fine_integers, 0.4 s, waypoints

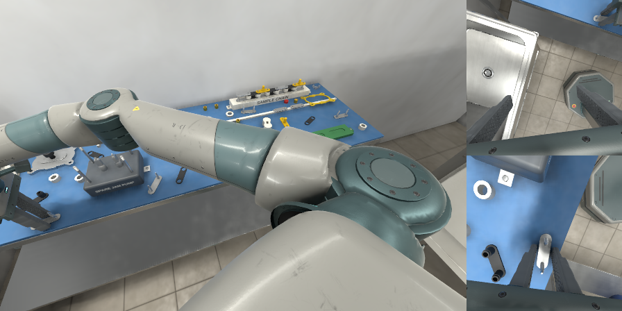R 645 195 14, 0 0 -100, -97 25 0, 31. L 451 476 306, 0 0 -100, 0 -100 0, 128. Base. Head -44 49. Camera 111 -50 553, 46 -46 -76, -70 -72 0
64534,19527,1380,19168,-24873,-36,3051,45073,47559,30636,31396,19,-23,12800,0,0,0,-7725,8627

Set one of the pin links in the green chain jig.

64559,19522,1529,19169,-24873,-36,0,45078,47572,30626,31405,19,-7,12800,5,-19,1,-7702,8627
